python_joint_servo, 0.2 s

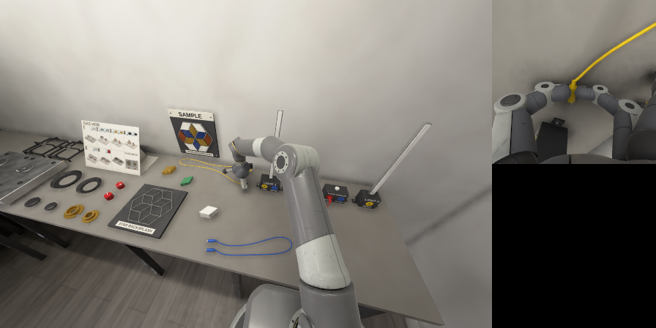R joints -15 56 25 70 -48 70 3, 667 319 3, 4 -6 -100, 92 39 1, 4, tips 0 -16 156, 30 120 161, 0 11 158, -30 118 162. Torso joints 755. Base. Camera 22 173 751, 73 14 -66, 19 -98 0
arm.servo_j([-0.263, 0.971, 0.438, 1.225, -0.835, 1.226, 0.044])
arm.gripper.move(0.004)
arm.move_thumb(0.000, -0.016, 0.156)
arm.move_index(0.030, 0.120, 0.161)
arm.move_middle(0.000, 0.011, 0.158)
arm.move_ring(-0.030, 0.118, 0.162)
torso.move(0.755)
base.move(0.000, 0.000, 0.000)

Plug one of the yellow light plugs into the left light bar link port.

arm.servo_j([-0.266, 0.979, 0.436, 1.213, -0.837, 1.247, 0.029])
arm.gripper.move(0.000)
arm.move_thumb(0.000, 0.006, 0.142)
arm.move_index(0.030, 0.113, 0.166)
arm.move_middle(0.000, -0.022, 0.132)
arm.move_ring(-0.030, 0.111, 0.167)
